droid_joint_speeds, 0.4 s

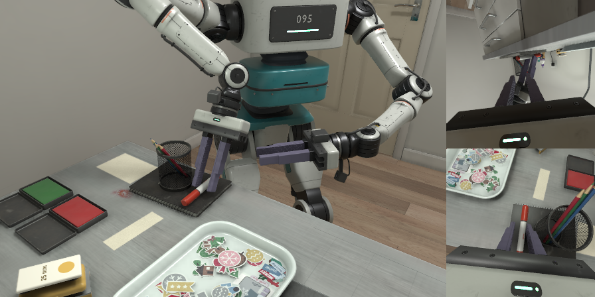R joints -51 131 25 131 -121 67 -47, 414 -362 36, 33 -37 -87, -75 -67 0, 31. L joints 52 14 -80 77 -35 39 -96, 394 -210 77, -20 -98 -10, 98 -20 0, 30. Torso joints 274. Camera 1111 -527 501, -85 26 -46, 29 96 0

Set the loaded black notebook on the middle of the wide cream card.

[0.64, -0.12, 0.05, 0.10, 0.58, 0.19, -0.47, 0.75, -0.13, -0.39, 0.03, -0.52, -0.03, 0.10, -0.22, 0.76, 0.001]
